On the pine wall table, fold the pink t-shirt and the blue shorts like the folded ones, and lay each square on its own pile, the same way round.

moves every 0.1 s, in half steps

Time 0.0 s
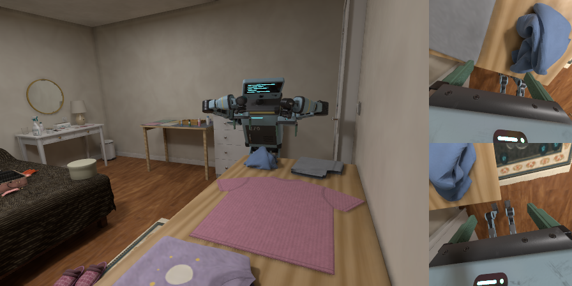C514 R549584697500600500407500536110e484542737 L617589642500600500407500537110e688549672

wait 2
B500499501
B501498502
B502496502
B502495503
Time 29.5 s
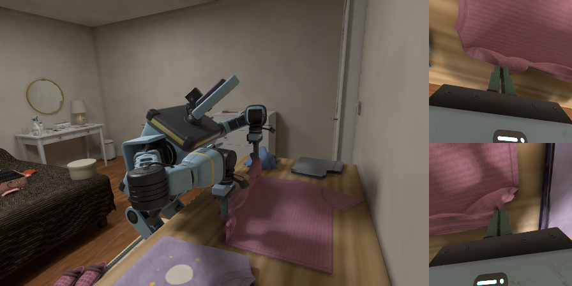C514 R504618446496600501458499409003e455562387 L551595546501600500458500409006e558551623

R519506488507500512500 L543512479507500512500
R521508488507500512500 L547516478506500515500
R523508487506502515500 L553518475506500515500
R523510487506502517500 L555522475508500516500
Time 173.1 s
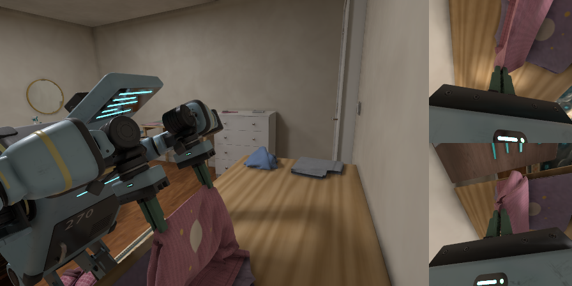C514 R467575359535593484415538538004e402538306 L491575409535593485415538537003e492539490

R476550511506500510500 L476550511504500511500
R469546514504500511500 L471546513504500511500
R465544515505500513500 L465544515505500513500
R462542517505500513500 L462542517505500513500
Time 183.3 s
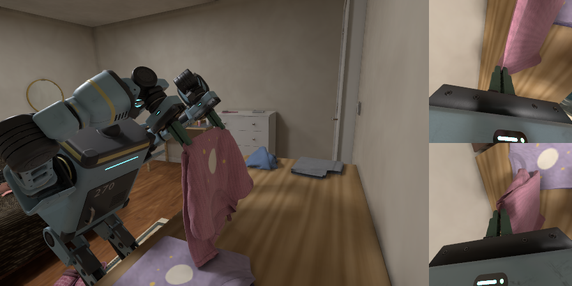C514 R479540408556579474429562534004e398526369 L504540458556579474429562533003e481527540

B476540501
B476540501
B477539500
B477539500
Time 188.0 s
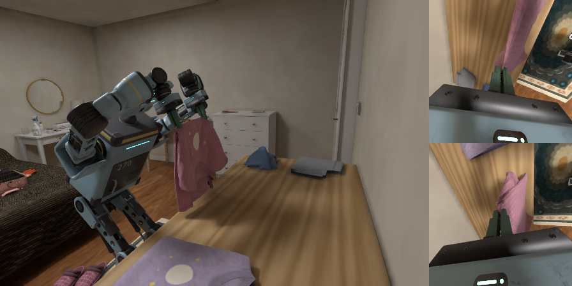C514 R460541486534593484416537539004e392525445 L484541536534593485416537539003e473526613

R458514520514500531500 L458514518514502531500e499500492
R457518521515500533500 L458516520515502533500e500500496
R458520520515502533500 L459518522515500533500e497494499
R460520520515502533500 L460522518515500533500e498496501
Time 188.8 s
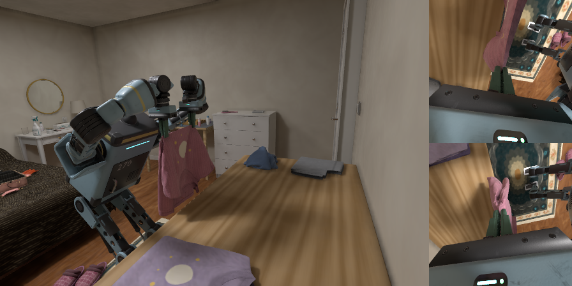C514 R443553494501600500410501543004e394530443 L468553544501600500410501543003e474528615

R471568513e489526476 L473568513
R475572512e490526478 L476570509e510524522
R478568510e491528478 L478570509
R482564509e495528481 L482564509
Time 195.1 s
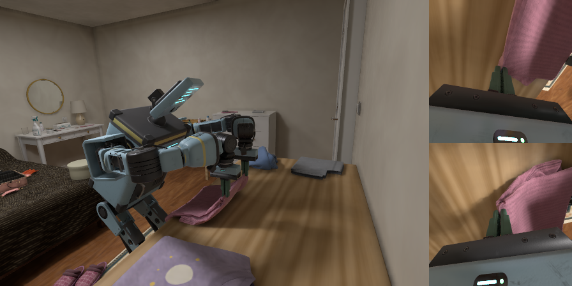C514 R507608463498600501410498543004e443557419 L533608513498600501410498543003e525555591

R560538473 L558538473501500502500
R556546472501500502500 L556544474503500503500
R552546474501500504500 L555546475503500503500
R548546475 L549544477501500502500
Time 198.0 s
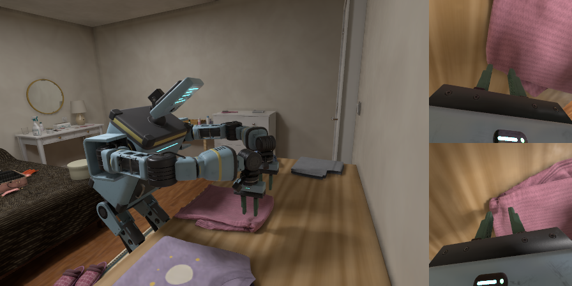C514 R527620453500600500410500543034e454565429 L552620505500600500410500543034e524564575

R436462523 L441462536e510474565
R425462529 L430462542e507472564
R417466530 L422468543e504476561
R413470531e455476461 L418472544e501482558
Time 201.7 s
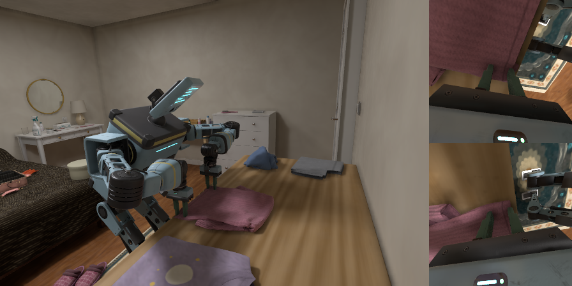C514 R457637481500600500410500543031e431572409 L489638547500600500410500543031e524571615

hold
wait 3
R502508499500500500496 L502508499500500500496
R504506499500500500490 L502506499500500500490
R506506498 L504506499
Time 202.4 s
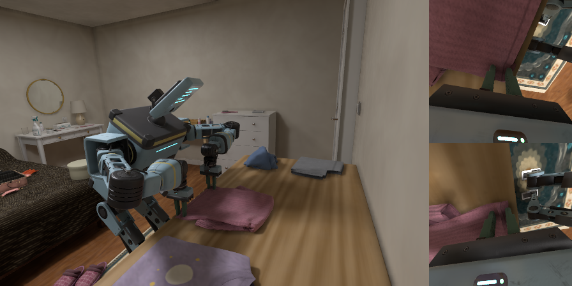C514 R457637481500600500410500543022e431572409 L489638547500600500410500543022e524571615

R505506496498500501495 L506506498500500500495
R505506496
R505506496500500500494 L506506498500500500495
hold
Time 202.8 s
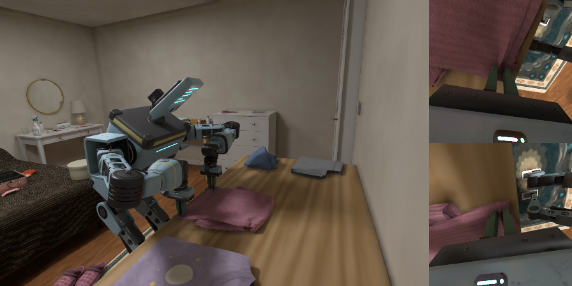C514 R458637481500600500410500543012e431572409 L489638547500600500410500543013e524571615

R503506497500500500496 L506506498500500500495
R505506496
R505506496498500501497 L506504500502500499497
hold
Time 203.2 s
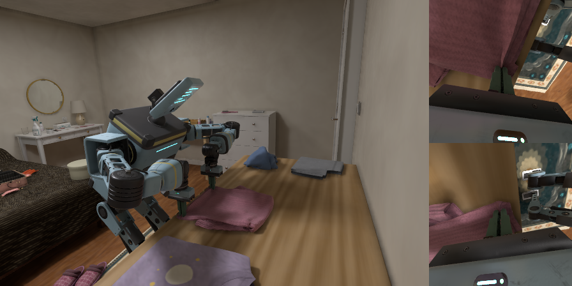C514 R459637481500600500409500543004e431572409 L490638547500600500410500543002e524570615

R504506499 L506506498
R506506498500502500500
R505506496 L504504499
hold
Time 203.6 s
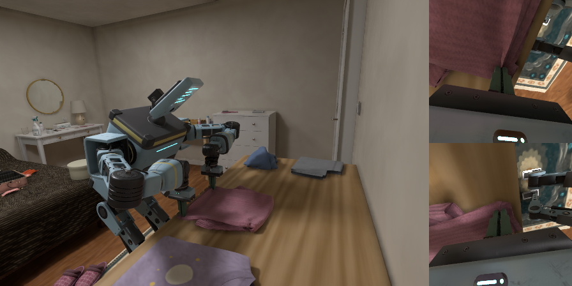C514 R459637481500600500410500543004e431572409 L491638546500600500410500543002e524570615

hold
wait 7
R507488495 L507486497
R512466493 L512466493
R518450491 L515450490
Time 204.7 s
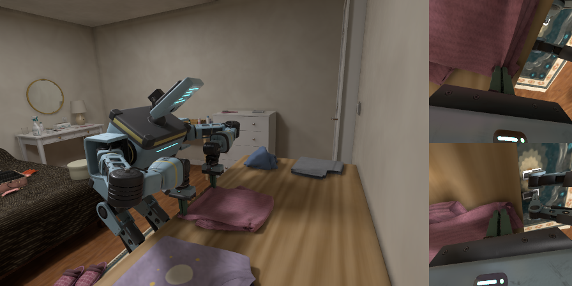C514 R460634480500600500410500543003e431570409 L492634546500600500410500543002e524569615

R520442490e497458499 L517440487
R525434488 L524434484e499458498
R531430486 L530430482e499456496
R536428482e498484501 L535428480e497460497
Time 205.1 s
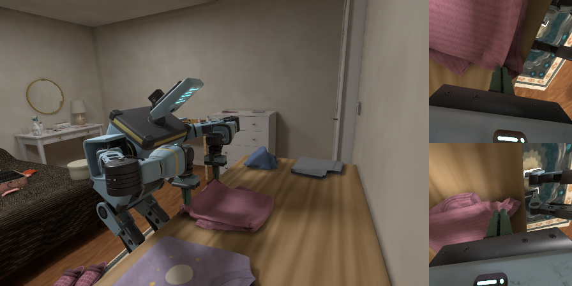C514 R466620477500600500410500543003e430561409 L497621543500600500410500543002e524560615

R542428480e499460503 L539428479e496464495
R551430476 L548428475e497464493
R556430474 L555432475
R565432469 L563432469
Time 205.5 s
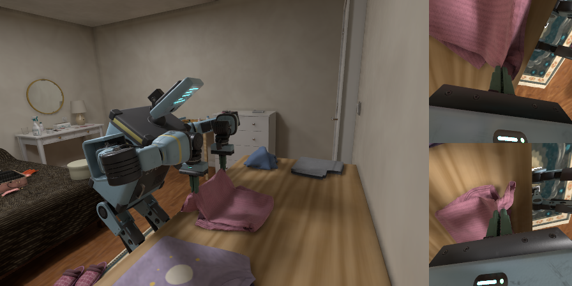C514 R476605473500600500410499543003e430554410 L507605537500600500410500543002e523553613

R572436464499500498500 L573434466
R576444462 L576444464
R576454464 L576454464e501482470
R576462464 L576462464e501482463
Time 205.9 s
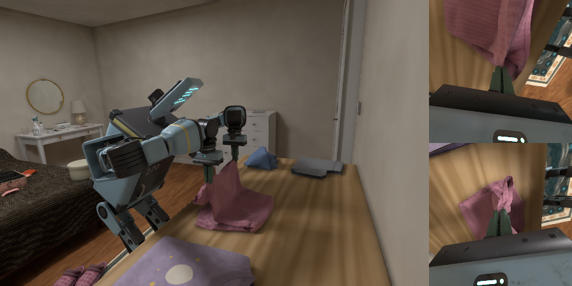C514 R492592465500600501410500543003e434550414 L523593530499600500410499543002e524549606

R576468462497500499500 L576468464e501488459
R572476464 L573474468e501490457
R569482467 L570480469e499494460
R565484469 L563484469e498490456
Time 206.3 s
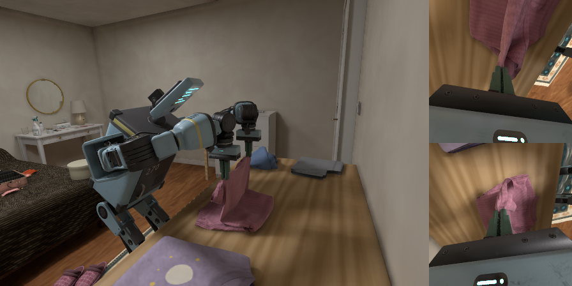C514 R507586457500600500410500543004e441548420 L538586522499600500410499544002e524546597

R559488471 L558488473499498498500
R550492474 L551492476
R542496480 L542496482
R524498489 L524498489
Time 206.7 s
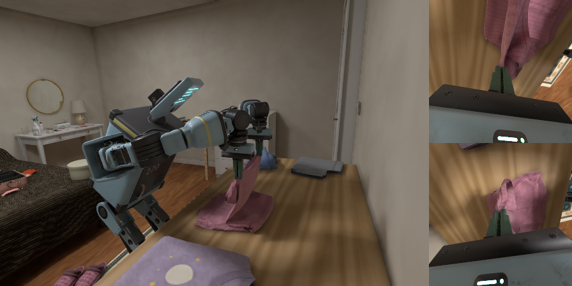C514 R518584452500600500410500543004e448547426 L549585517500600500410499543002e523545588

R507500497
L500500500
hold
hold
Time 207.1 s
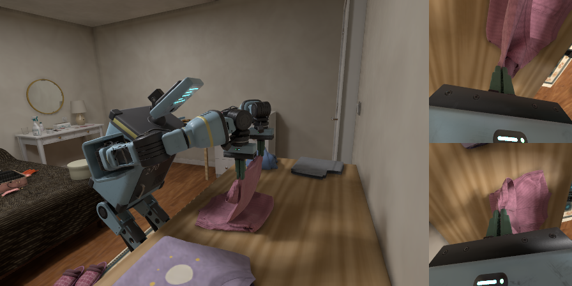C514 R519584452500600500410500543004e448547426 L550584517500600500410500543002e523545587

hold
hold
B504500500
B515500500
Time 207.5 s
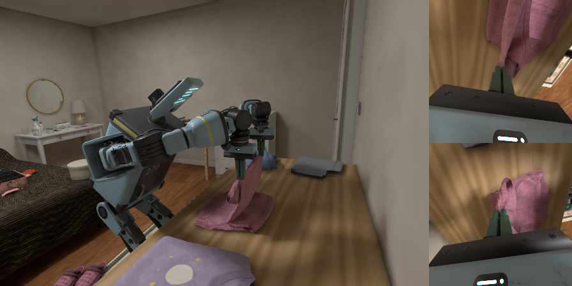C514 R520584452500600500410500543004e449547426 L551584517500600500410500543002e524545587

B530500500
B543500500
B553500500
B558500500
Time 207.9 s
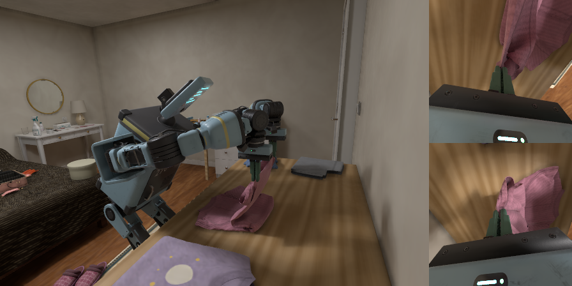C514 R535584444500600500410500543004e464547419 L566585509500600500410500543002e539545580

B559499500
B555499500
B547500500
B536500500
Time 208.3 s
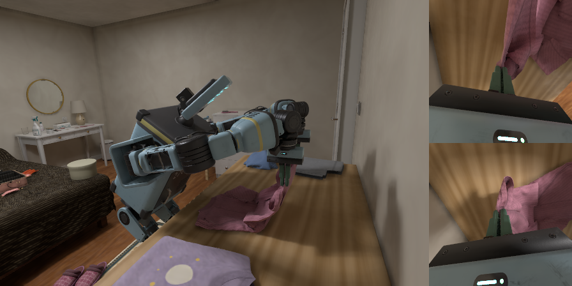C514 R557585433500600500410500543004e485547408 L588585498500600500410500543002e560545569

B522500500
hold
hold
hold
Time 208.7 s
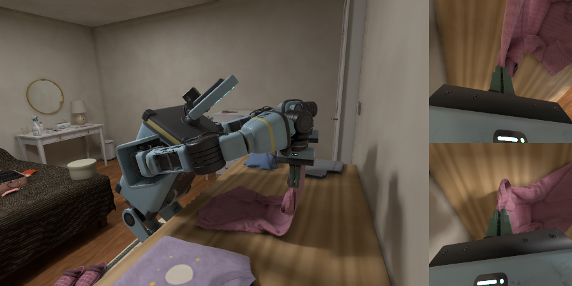C514 R562584431500600500410500543003e490547406 L593585496500600500410500543002e565545567

hold
hold
hold
hold
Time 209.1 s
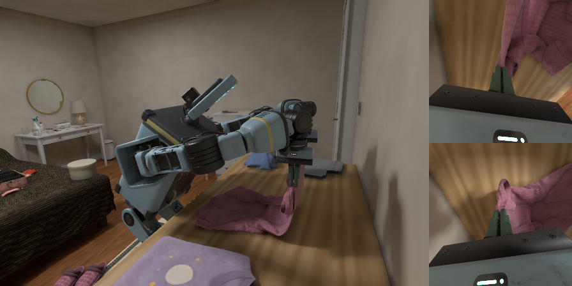C514 R561584431500600500410500543003e490547406 L592585496500600500410500543002e565545567

hold
hold
hold
R512506493499500498500 L512506493499500498500
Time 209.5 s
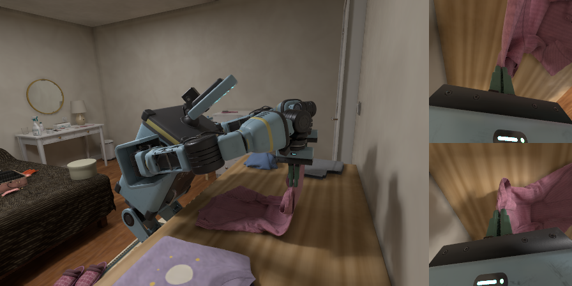C514 R561584431500600500410500543003e490547406 L592585496500600500410500543002e565545567

R525512486498500494500 L525512488498500494500
R534520483495500493500 L534520483497500493500
R540522480495500493500 L540522480497500493500
R545526476495500491500 L543526477496500491500
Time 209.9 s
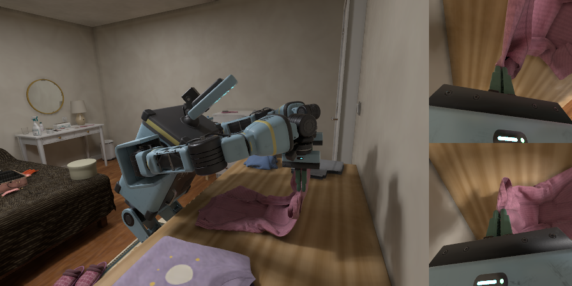C514 R568588428504600498410505543004e493549408 L599588493504600498410505543002e565548563

R546530476496500489500 L546530476496500489500
R550534474495500487500 L552534474493502488500
R553538471493500488500 L554538473493502488500
R556542472493500488500 L556542472493500488500e497520469
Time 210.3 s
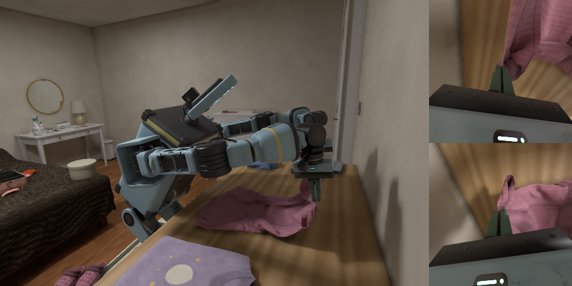C514 R579595422513599494411514543004e497553412 L610596488512599494411514543002e565552557

R556544472493500488500 L556544472495500487500e495520464
R556546472492500484500e512512515 L556546474494500483500e497524471
R555550475491500482500e515528518 L556550474490500480500e500512489
R554550473490500480500 L555554475490500480500e497532480
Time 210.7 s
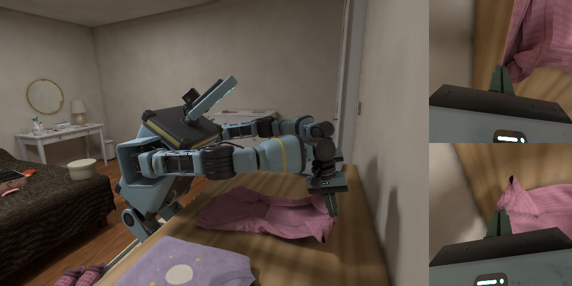C514 R591605417523597489413526542003e501558417 L622606482523597489413526542002e564556551

R553554475490498480500 L553550475490500480500e500544477
R549554477490498480500 L547558478491500482500e498544479
R542558482491500482500 L544558481493500481500
R538550483493500481500 L540552480493500481500
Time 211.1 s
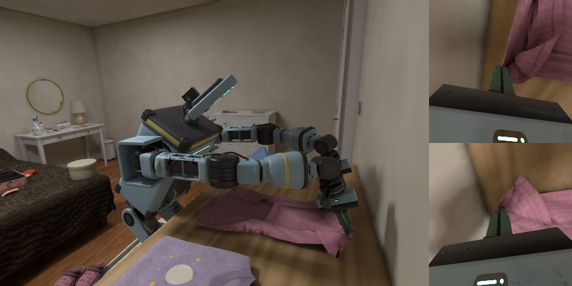C514 R601617412536592483417540539003e504566421 L632618477536592483417540540002e563565546

R535550485494500483500 L534548483492500484500
R528548485492500486500 L529546487492500486500
R524544489493500488500 L525542488493500488500
R520536490496500489500 L520538490496500489500
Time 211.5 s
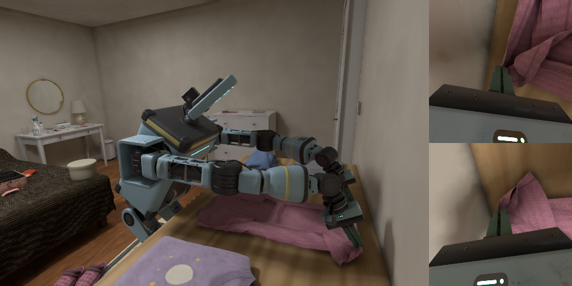C514 R608628409546586478422551537003e506573424 L639628474545586478422550537002e561573542

R516530492496500491500 L514530491496500491500
R509518496 L509518495498500494500
L504506500
R500500500
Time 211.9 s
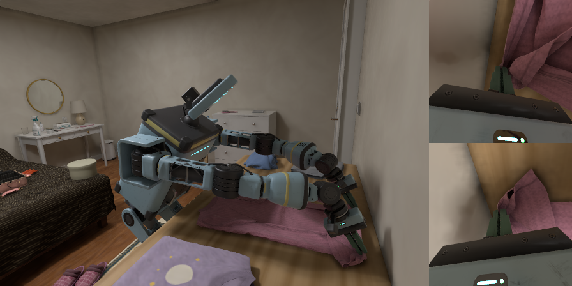C514 R610632408549584477424554536003e506576427 L641633473549584477424554536002e560576540

hold
hold
hold
hold
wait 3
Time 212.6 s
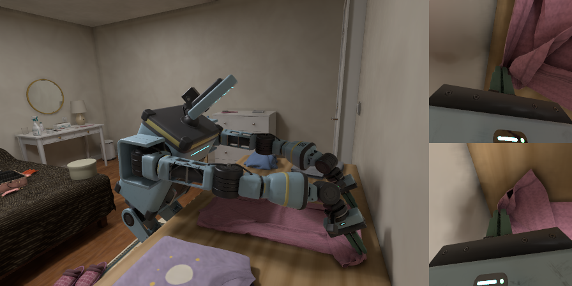C514 R610632408549584477424554536003e506576426 L641633473549584477424554536002e560576540

R504500499500500500507 L502500499500500500508
R504500499500500500517 L503500497500500500519
R504498499 L503500497
R502496499500500500507 L502496499500500500510
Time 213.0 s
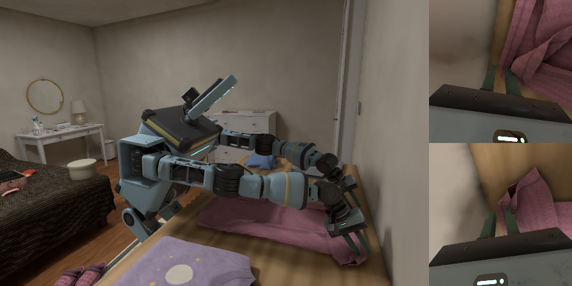C514 R610632407549584477424554536020e507576428 L641633472549584477424554536021e560576539

R500492500 L501492502501500502500
R498486501501500504504 L499486503501500504503
R494474500502500506500 L495472504502500506500
R488460502503500507504 L492458507503500507504
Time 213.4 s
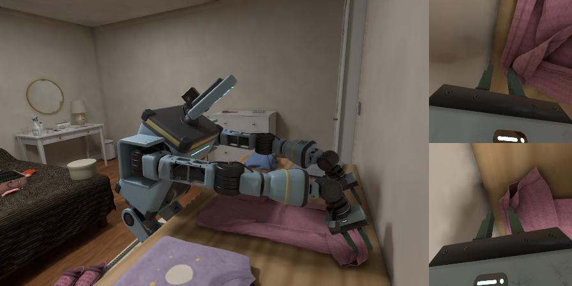C514 R610629408547585478423552537031e508574429 L641629473547585478423552537031e560574538

R483450500503500507500 L490448512503500507500
R482450503505500509500 L486448514505500509500
R477454502507500512500 L482452515507500512500
R473458502508500516500 L478458515506500515500
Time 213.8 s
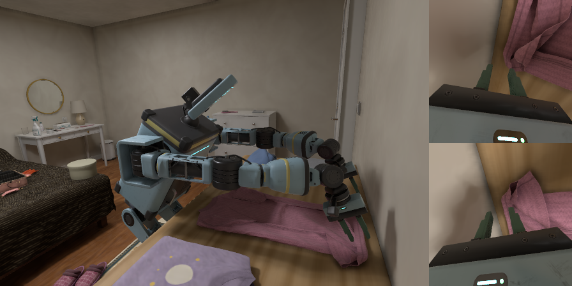C514 R606618408541589481419545538035e506568425 L638618476541589481420545539035e561568541

R467460502506500517500 L476458520506500517500
R460460502506500517503 L471460526509500518503
R452460499509502518500 L466458528509500518500e504466522
R446460499509502518500 L460460530508500516500e511466534
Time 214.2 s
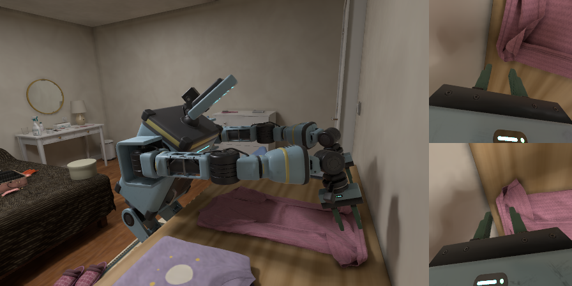C514 R597609408529595486415533541038e504562422 L632609480529595486415532541038e562561544

R441460501508500516500 L455460534508498516500e511466541
R434458502508500516500 L450462536507500519500
R427464500509500518500 L447462540507500519500
R423464500509500518500 L443464541509500518500
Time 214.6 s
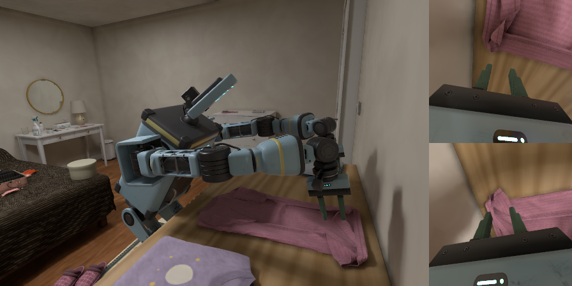C514 R583601408518598492411519542038e497556411 L622601488517598491411519542038e565555554

R416462500509500518500 L438462545509500518500
R410460500509500518503 L432462547507500519503
R406462500509500518500 L430464553507500519500e504480561
R408466501508500516500 L433466549508500516500e501480553
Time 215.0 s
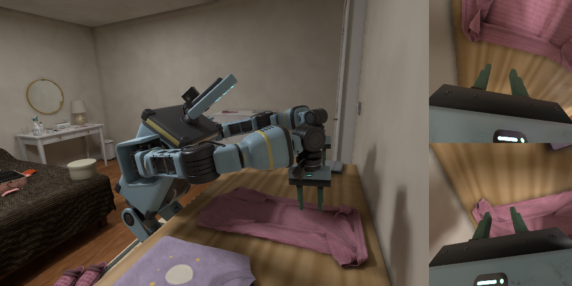C514 R564592408505600498410506543041e486552400 L608592499505600497410506543041e566551566

R442480501504502511500 L456480532506500510500e500488532
R480490499502502506500 L485492510
hold
hold
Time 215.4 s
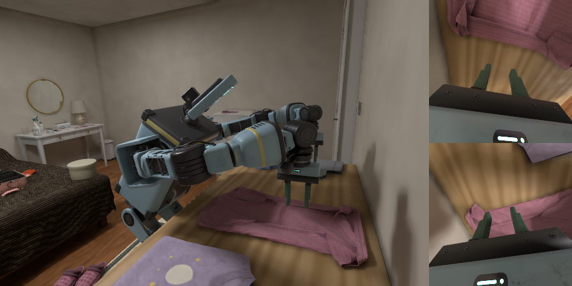C514 R557589408500600500410500544041e482551397 L602590503501600500410500543041e566549570

hold
hold
hold
B499500500
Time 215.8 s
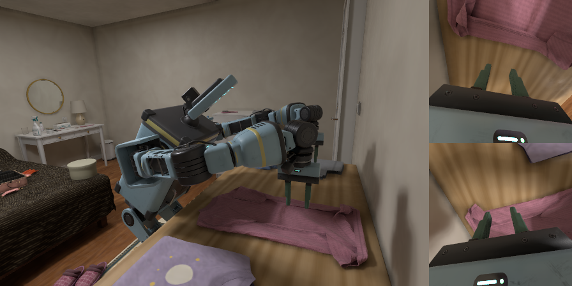C514 R557589408500600500410500543041e482551397 L602590503500600500410500543041e566549570

B492500500
B480500500
B466499500
B454499500
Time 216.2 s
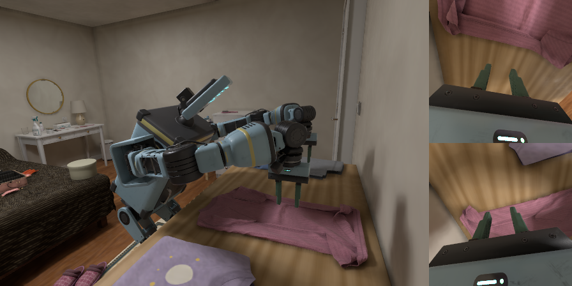C514 R548590412500600500410500543041e475551400 L593590507500600500410500543041e559549573

B445498499
B440498499
R498500501 B438499500
B440499500
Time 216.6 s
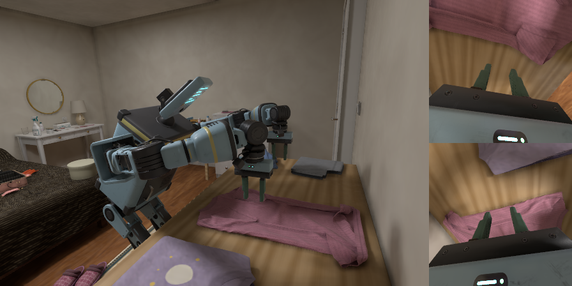C514 R524589423500600500410500544041e452551411 L569590517500600500410500544041e536549583

B446499499
B454499499
B465499500
B479499500
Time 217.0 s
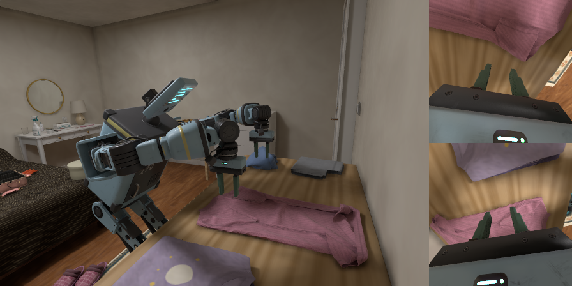C514 R506589430500600500410500544041e433551419 L552589525501600500410501544041e518549591

B492500500
hold
hold
hold
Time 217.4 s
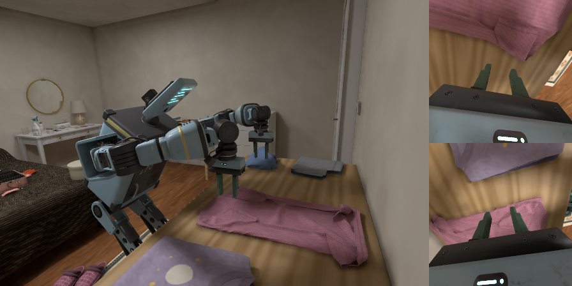C514 R506590430500600500410500544041e431551420 L552590525500600500410500544041e516549592

hold
hold
hold
R501502502
